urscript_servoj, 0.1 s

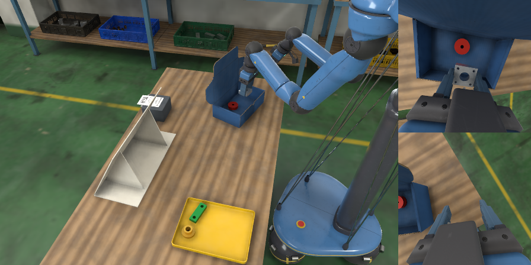R joints 5 -2 117 0 -90 0, 502 -250 122, 42 -4 -91, -8 -100 0, 69. L joints -26 20 93 -2 -107 21, 522 6 123, 11 -1 -99, -9 -100 0, 47. Torso joints 721. Base. Camera 29 1171 1027, 40 -61 -69, -85 -52 -4
servoj([0.0823, -0.0315, 2.0440, -0.0007, -1.5746, -0.0008]) # right
rq_move(67) # right
servoj([-0.4612, 0.3487, 1.6150, -0.0380, -1.8607, 0.3579]) # left
rq_move(127) # left
set_torso([0.721])
set_base([0.000, 0.000, 0.0000])

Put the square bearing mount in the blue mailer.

servoj([0.0814, -0.0314, 2.0443, -0.0014, -1.5751, -0.0001]) # right
servoj([-0.4618, 0.3337, 1.5631, -0.0376, -1.7941, 0.3608]) # left
rq_move(153) # left
set_base([0.000, 0.000, -0.0001])
